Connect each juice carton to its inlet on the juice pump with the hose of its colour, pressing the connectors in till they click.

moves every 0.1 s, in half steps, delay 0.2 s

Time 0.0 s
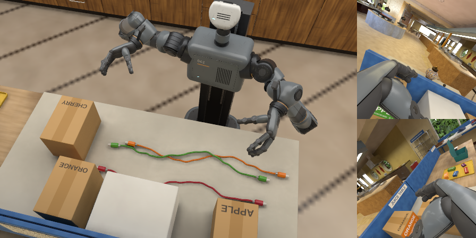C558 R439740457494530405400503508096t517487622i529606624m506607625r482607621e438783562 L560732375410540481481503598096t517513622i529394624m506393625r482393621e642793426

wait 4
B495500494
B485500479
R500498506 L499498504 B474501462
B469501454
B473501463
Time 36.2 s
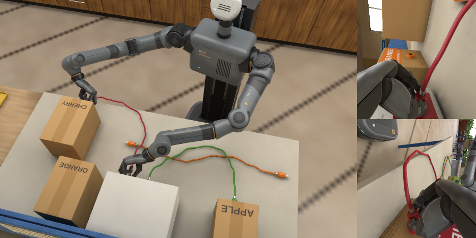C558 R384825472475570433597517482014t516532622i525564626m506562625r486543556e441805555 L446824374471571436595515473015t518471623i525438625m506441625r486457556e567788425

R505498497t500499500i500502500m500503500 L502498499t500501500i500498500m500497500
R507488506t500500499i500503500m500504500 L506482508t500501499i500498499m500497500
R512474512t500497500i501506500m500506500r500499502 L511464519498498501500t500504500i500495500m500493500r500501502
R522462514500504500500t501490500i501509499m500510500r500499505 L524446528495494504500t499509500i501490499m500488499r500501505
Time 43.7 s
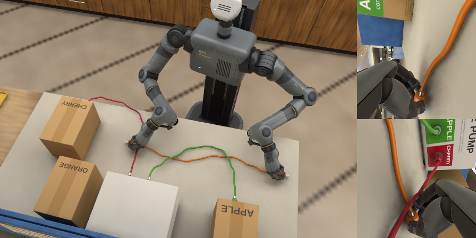C558 R446837424431571513475493404014t515529624i525560626m506559625r487540562e461828523 L620837382568570478524507597015t516470623i525438625m506441625r487460561e661812474

R491424500511484506500t504524493i499484495m500489495r500501497 L468424478500502500500t503480494i499513496m500512494
R487414500515478508500 L452418472503506501500r500499498
R484412499518474509500i499484494r500501498 L439418469503512501500r500499499
R482416500519472509500t504525492m500488494r500501499 L431422470503518501500r500499499e467482425
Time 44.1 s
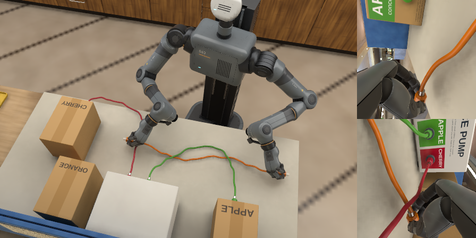C558 R444824423427568511483498401015t514529624i525560626m506559625r487541558e456823520 L615823378567571478525507597015t516470623i525438625m506441625r487459558e656811463

R479422499519472509500r500501499 L428426474504524500500e467478429
R477430498520472510500t505528490i499482493m500487493r500501499 L424432478505528502500t504477492i499513495r500499499e462480434
R475436498520472510500t505531489i498481493m500485493r500501499 L417438483505528502500t504474491i499515495m500514493e460482437
R474444497518472509500t506532487i498480492m500485492 L412440486504530503500t504472489i499516494m500515492
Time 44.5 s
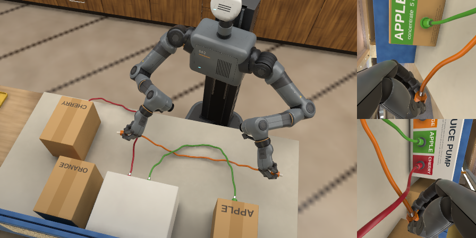C558 R440806423421561504503511401015t514529624i525560626m506559625r487542557e449814516 L599807372563572470539504592015t516471624i525438625m506441625r487458557e649807447

R474450497518472509500 L410444491504532505500t504472490
R472458497519472509500 L408450497504532505500t504474490
R471462496519472509500m500484492 L405456500504534505500t504472490
R471472496518472509500 L403464505504534505500
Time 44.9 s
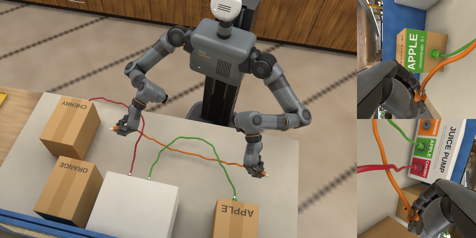C558 R435794422417555495523526406014t514529624i525560626m506559625r486543556e444806516 L580795369554574460558502581015t516471623i525438625m506441625r486457556e638803435

R470478496518472509500 L399470510504536505500
R467488496518472509500t506531488 L399476514503536505500
R469494495518472509500t505528490i498481493m500486493 L399484516501536506500
R469502495517472508500t505523493i499484494m500488494 L399494521500536504500
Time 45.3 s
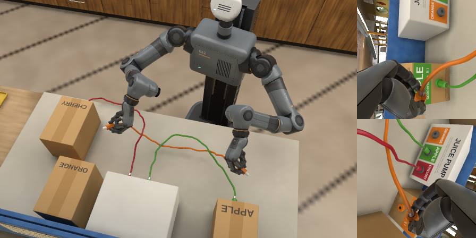C558 R428789420415551485539540417014t514529624i525560626m506559626r486543556e440800517 L559788370541577450577501564015t516470623i525438625m506441625r486457556e626801427

R468508493517472508500 L400502522500536504500
R468518493518470509500 L399510525500536504500
R468526493518470509500t504524492 L402518526498536505500
R467536491518472509500 L405530524495536504500
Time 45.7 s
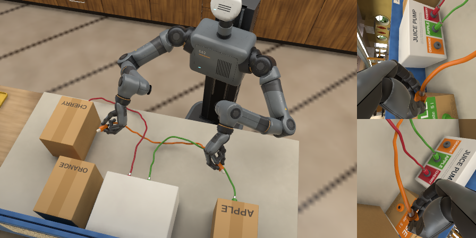C558 R421789418417548473552553433015t515529624i525560626m506559625r486543556e437797520 L536787374524578442591503542015t516470623i525438625m506441625r486457556e616801424

R468544488518470509500 L408540525495536504500
R470552488518470509500 L413550523495536504500
R470560488518470509500 L417558521495534504500
R470570483518470509500 L424568516495534503500
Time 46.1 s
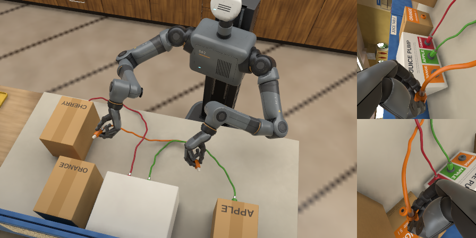C558 R415798416421547461561565454015t515529624i525560626m506559625r486543556e436796522 L515794379506576436598506517015t516470623i525438625m506441625r486457556e609804424

R471578480516472510500t504525492 L430576511494534501500
R476580478513474509500 L442580503494532501500
R480574476512476507500t504528490i499482493m500487493 L454578497494530501500
R486560475510482507500t505530489i498481493m500485493 L471566489494524501500
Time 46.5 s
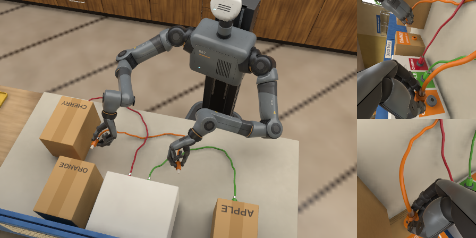C558 R408813411427546450563574475015t515529624i525560626m506559625r486543556e437797522 L498808381489574433599506491015t516470623i525438625m506441625r486457556e606809426

R490548478507486506500t506532488i498480492m500484492 L482556486496520502500
R494530487506490504500t506531488m500485492 L492536488498514501500t505473490
Rt505529490i499482493m500486493 Lt504480494i499512496m500512494
Rt505524492i499484494m500488494 Li499513496
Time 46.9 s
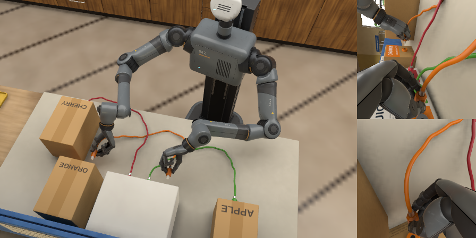C558 R405826406431547444562578489014t514529624i525560626m506559626r486543556e438798518 L491821379478571433596506474015t516470623i525438625m506441625r486457556e607810427

R501498502
hold
hold
R491498491498502501500 L501504484
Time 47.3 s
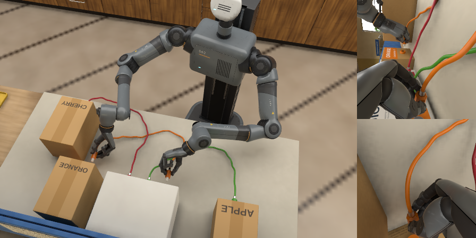C558 R405826406432547444562578490015t514529624i525560626m506559626r486543556e438798518 L491822379477571433596506473015t517471624i525438626m506441625r486457556e607810427

R483496482496506502500 L504508470502500499500
R480498476494506501500 L504510461
R482498475494506501500 L502510462502502499500
R486498480 L499504470
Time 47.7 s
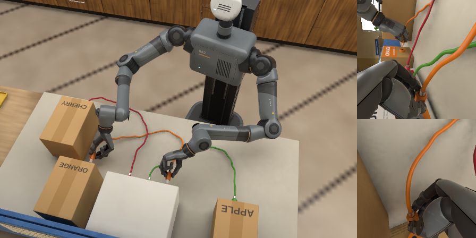C558 R403826403430546445561578487014t514529624i525560626m506559626r486543556e439797514 L492823375477572434596506473015t517471624i525438626m506441625r486457556e606809426

R493498481 L499500478
L498498490
hold
R500498500
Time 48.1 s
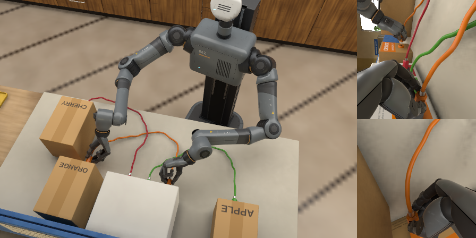C558 R400826399429545446561578484014t514529624i525560626m506559626r486543556e440797510 L492824369477572435596506472015t517471624i525438626m506441625r486457556e605807425

L501500502
hold
Rt505528491i499482494m500486493 Lt502476492i499514495m500513494
R499500498t506534487i498479492m500483491 L501498497503500501500t503470488i499517493m500516491
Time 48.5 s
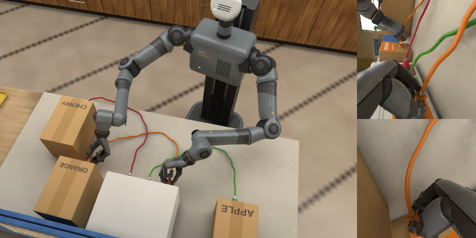C558 R400826399429544446561578484014t514529624i525560626m506559626r486543556e440797510 L491824369477572435596506472015t517471624i525438626m506441625r486457556e605807425

R500500496502500499500t506535486 L499498494t504469488i499518493
R498500492i498478491m500483490 L498498490
R498500490 L497500488m500517491
R497500488m500482490 L499500487
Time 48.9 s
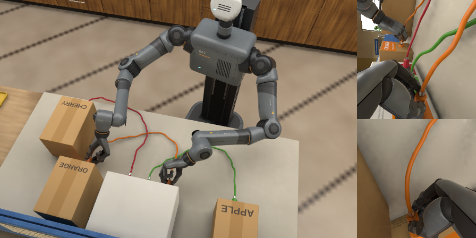C558 R400826398429545446561578485014t514529624i525560626m506559626r486543556e441796509 L491824368476573435596507472014t516471623i525439625m506441625r486457556e605806425

R495496489i498479491 L499500487
R493496485 L501502484t505465485i498520492m500519489
R491496480t508538483i498477490m500480489 L503504479t506461482i498522491m500520488
R489496476t509542480i498475489m500478487 L503506474t506458479i498524489m500522486
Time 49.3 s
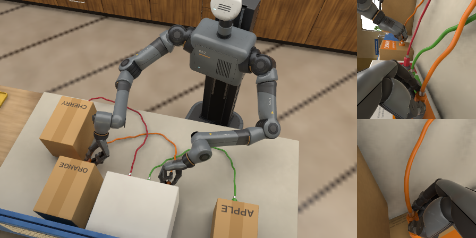C558 R400826397429545446561578485014t514529624i525560626m506559626r486543556e442795506 L491824366476573435596507472014t517471624i525439625m506441625r486457556e604805424

R486496475t510545476i498473487m500476485 L503506472m500523486
R485494474t509545477 L503506468499498498500
R485494467i498472487m500476487 L502508462
R486494465497500504500 L501508460t506459479m500522487
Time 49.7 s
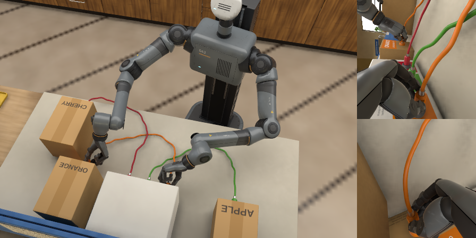C558 R399825395429546446562577486014t514531623i525561626m506561626r486543556e443794503 L491824364476573436596507471014t516470623i525438625m506441625r486457556e603804423

R487496464 L502508462
L504508465
R493498475496498502500 L503508470
R500500487 L502506481
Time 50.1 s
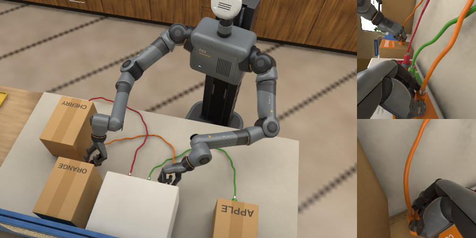C558 R398825393429546447561578486013t514532623i525561626m506561626r486543556e444793500 L490824363476573436596506471014t518469623i525437625m506440625r486457556e602803423

R507502497 L502504490
R507502497 L503504492
R505500496 L502502490
R503500496 L502502490
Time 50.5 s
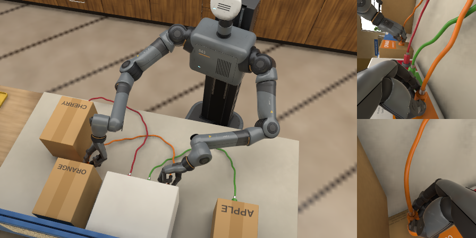C558 R398825393429545446561578485013t513531623i525561626m506560626r486543556e443794502 L491824363476573436596506472014t517469623i525437625m506440626r486457556e603804423

L501502488
R499500498498500501500 L500502491
R499502498494498501500
R498502496492494502500 L502502490
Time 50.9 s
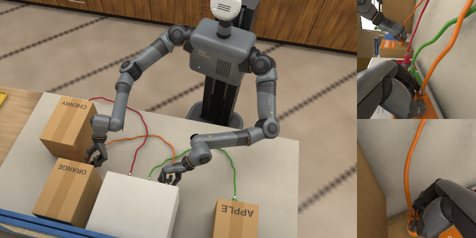C558 R398825393429545445561578485013t513531623i525561626m506560626r486543556e443794503 L491824363476573435596506472014t517469623i525437625m506440626r486457556e603804423

R490498478
R481494460
R483492459
R487494473
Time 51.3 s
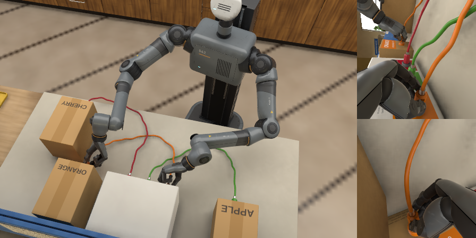C558 R398826392430543443561578484013t513531623i525561626m506561626r486543556e444794502 L491824363477572435596506472014t517469623i525437625m506440626r486457556e602804423

R497496488496498502500 L500502491
R504498500
R505498502
hold
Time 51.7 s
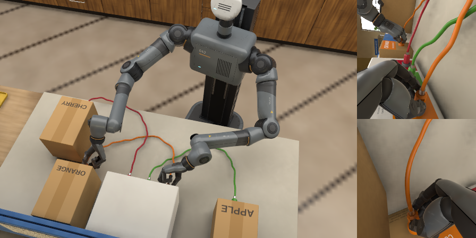C558 R397826390431543442561578484013t513532623i525562626m506561627r486543556e444794502 L491824363476573435596506472014t517469623i525438625m506440626r486457556e603804423

R504498498 L502502490
R502498499
R502498499t507534485i498477491m500481490 L502502490t505468487i498519493m500518491
R504500498t502512497i499492498m500493497 L501502493t501489497i499507498m500506497
R505502497t500499500i500501500m500501500 L501500497t500501500i500499500m500499500
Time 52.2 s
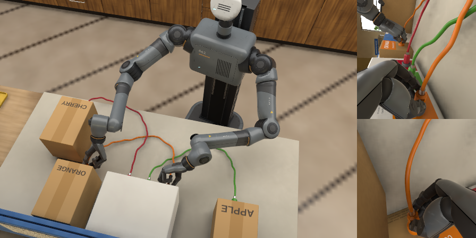C558 R397826391431542442561578484013t513532623i525562626m506561627r486543556e443794503 L491824363476573435596506472014t517469623i525437625m506440626r486457556e603804423

Rt500499500i500501500 L499500498t500501500i500499500m500498500
R504500498t500499500i500502500m500503500 L500498500t500501500i500499500m500498500
R516492506t500499500i500502500m500503500 L503488507t500502500i500498500m500497500
R534478515t501496500i501506499m500506500r500499502 L505474515t500505500i500495500m500493500r500501502
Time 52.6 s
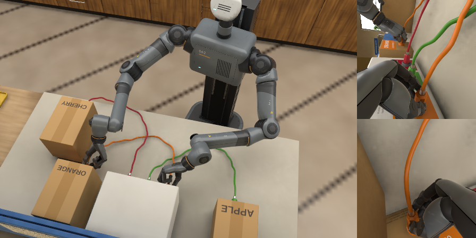C558 R398826390431542442561578484018t513529624i525564627m506562627r486543556e443795503 L491824363477573435596506473018t517471623i525435626m506438626r486457556e603804423

R549460530t502491499i501509498m500509498r500499505 L509456524t500510500i501490499m500489500r500501505
R555446543t503487500i501512498m500512498r500497506 L515444533t500513500i501488499m500485499r500501506
R549438554t503485500i501513499m500514499r500498506 L520438539t500516500i501486499m500484499r500501505
R540430563t502484501i501515500m500516500r500499505 L525434544t500517500i501485499m500483499r500501505
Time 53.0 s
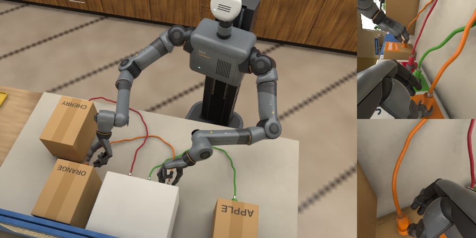C558 R407818396431542441561578484035t515521623i526573625m506572625r487541561e440796510 L492815368477572435596506473038t517480623i526426625m506427625r487458560e605803423

R527428571t501483500i501516500m500516500r500500504 L527434545t500518500i502484500m500483500r500501504
R514428577t500482500i502517500m500517500 L529436544t500518500i502484500m500483500r500501503
R504436575t500482498i501514500m500517499 L525442539t500517498i501485499m500483500
R502444570t500487498i501511499m500515499e486486551 L521448535i501489499m500487500r500500501
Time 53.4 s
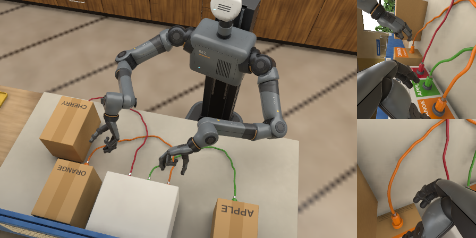C558 R413803411430542441560578484076t517500624i528593625m506592625r487540566e435793522 L498802377477572435596506472081t517502624i528406625m506405625r487460566e611799422

R502454556i501508498 L517460527
R502464541 L514468520i500497499
R501480522 L509482509
Ri500501500 L504494503
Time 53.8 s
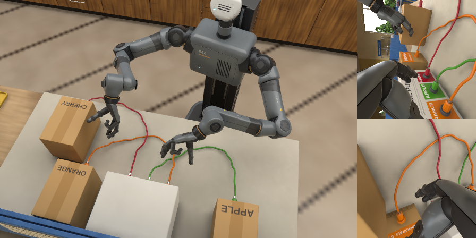C558 R414793423431542441560578484096t516487622i529605623m506607624r487540566e433790531 L502792384477572435596506472096t517513622i529395624m506393625r487460567e613797421

hold
hold
hold
R501498502
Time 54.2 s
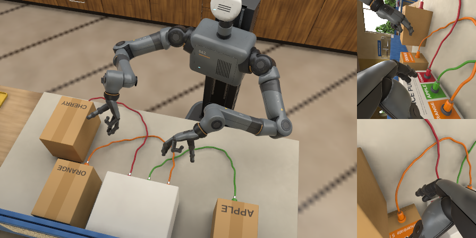C558 R414792424431542442561578484096t516487622i529606623m506607624r487540566e433789532 L502792384477573435596506473096t517513622i529394623m506393625r487460567e614796421

hold
R501498502
hold
hold
hold
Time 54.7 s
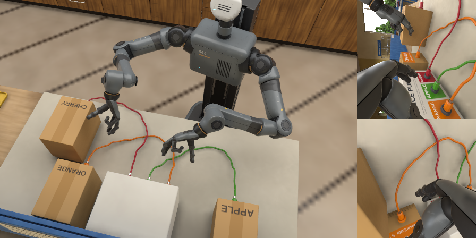C558 R414792424431542442561578484096t516487622i529606623m506607624r487540566e433789532 L502792384477573435596506473096t517513622i529394623m506393625r487460567e614796421

hold
hold
hold
hold
